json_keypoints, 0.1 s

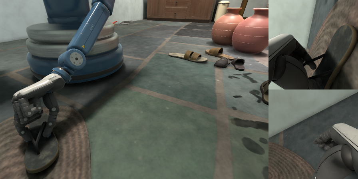R 453 -427 198, 77 32 -55, 17 -93 -32, 136, tips 21 -16 175, 30 149 177, 6 149 178, -18 150 173, -40 147 146. L 648 -221 47, 65 -12 -75, -8 97 -22, 14, tips 20 -42 175, 22 -91 177, 9 -64 89, -13 -61 80, -32 -60 72. Camera 1064 -73 398, -77 37 -52, 43 90 -1
{"right": {"points": [360.3, -465.5, 263.9, 439.7, -353.7, 222.9, 466.0, -499.7, 173.5], "thumb": [21.2, -15.6, 175.3], "index": [29.9, 148.5, 177.0], "middle": [5.6, 149.2, 177.9], "ring": [-17.8, 149.7, 172.7], "little": [-39.9, 147.0, 145.9]}, "left": {"points": [570.2, -206.9, 137.0, 646.3, -204.7, 42.8, 649.0, -237.8, 50.3], "thumb": [19.7, -42.2, 174.8], "index": [21.8, -90.9, 177.3], "middle": [9.3, -64.3, 88.7], "ring": [-13.2, -61.2, 79.5], "little": [-32.3, -59.6, 72.0]}}

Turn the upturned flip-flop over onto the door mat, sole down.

{"right": {"points": [360.4, -465.3, 264.1, 439.8, -353.5, 222.8, 466.1, -499.5, 173.8], "thumb": [21.2, -15.5, 175.3], "index": [29.9, 148.4, 177.0], "middle": [5.6, 149.1, 178.0]}, "left": {"points": [570.1, -206.0, 136.2, 646.3, -201.7, 41.6, 649.2, -239.0, 50.1], "thumb": [20.7, -36.2, 175.8], "index": [21.8, -93.9, 177.3], "middle": [9.2, -63.6, 88.9], "ring": [-14.2, -61.2, 80.5], "little": [-31.3, -59.6, 73.0]}}
